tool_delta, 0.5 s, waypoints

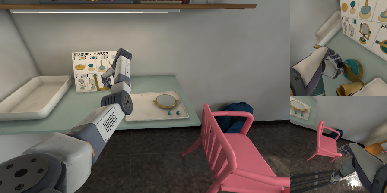R 434 265 53, 0 100 0, 44 0 90, 96, tips 15 -12 123, 21 106 124, 4 106 125, -13 107 122, -28 104 102. L -218 434 716, 1 100 0, 100 -1 -9, 19, tips 16 -30 124, 24 -64 125, 6 -64 125, -10 -40 63, -21 -40 57. Base. Head 36 36. Camera 569, 0 59 81, 100 0 0

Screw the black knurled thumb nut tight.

R500500500t500500500i500500500r500500500 L500500500500500603485t503470488i498514495m500514494r500500495l501499497 B500500500 E499500
